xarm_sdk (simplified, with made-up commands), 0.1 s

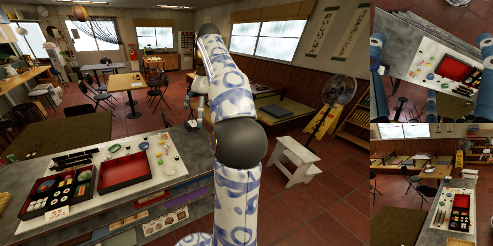R 458 -96 1329, 0 0 -100, 0 100 0, 142, tips 0 -82 147, 71 41 147, -71 41 147. Base. Camera 24 122 1598, 79 -27 -55, -32 -95 0
arm.set_servo_cartesian([458.2, -96.2, 1329.4, 179.9, 0.0, -180.0])
arm.set_gripper_position(850)
arm.move_thumb(0.0, -81.8, 146.7)
arm.move_index(70.7, 40.8, 146.7)
arm.move_middle(-70.7, 40.8, 146.7)
base.move(0.0, 0.0, 0.0)

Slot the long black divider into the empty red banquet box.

arm.set_servo_cartesian([458.3, -95.6, 1329.7, 180.0, 0.0, -180.0])
base.move(14.7, 29.1, 0.2)
